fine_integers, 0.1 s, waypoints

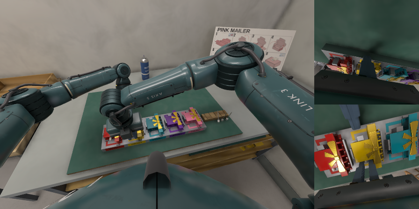R 344 98 886, 10 -7 -99, 23 -97 9, 13. L 445 124 878, -51 -12 -85, 23 -97 0, 0. Base. Head 0 46. Camera 109 0 1310, 70 0 -72, 0 -100 0
34449,9815,88620,30342,3618,1395,1280,44468,12370,87783,29414,3362,-8314,0,0,0,0,-12,8000

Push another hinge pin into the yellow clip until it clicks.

32521,9801,89134,30381,3619,1400,1280,44069,12359,86583,29415,3390,-8162,0,-19,0,2,168,8021
